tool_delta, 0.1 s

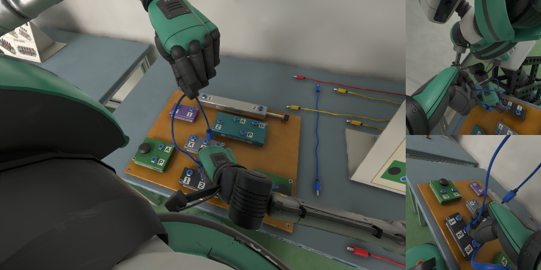R -19 435 169, -18 98 5, -22 -9 97, 4, tips 16 36 124, 23 58 126, 6 52 124, -10 43 56, -22 42 51. L -30 203 212, 15 96 -26, -48 30 83, 0, tips 18 -38 107, 20 -51 108, 7 -44 67, -10 -42 60, -21 -41 54. Base. Head 35 52. Camera 1315, -5 83 55, 100 5 0

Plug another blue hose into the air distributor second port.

R499498510500500500496t503515495i498489496m500497499r500500500l501499500 L500500500t501496498i500504497m500500500r500500500l500500500 B500500500 E499499
